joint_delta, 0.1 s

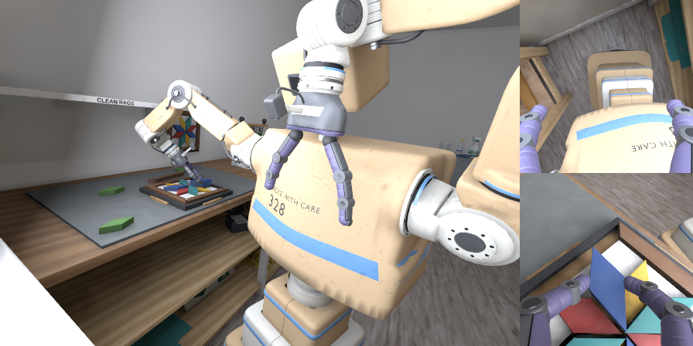R joints -27 134 -41 87 -72 63 1, 53 -591 847, -63 33 -70, 46 89 1, 34, tips 0 -25 146, 0 25 147. L joints 162 13 -91 109 -74 65 -74, 227 97 1032, 0 0 -100, -1 -100 0, 126, tips 0 75 146, 0 -74 147. Torso joints 317. Base. Camera 504 311 1145, -64 -73 -24, -77 63 11

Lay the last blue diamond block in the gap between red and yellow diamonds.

R493492510494503498509486t500505498i500491498 B500500500
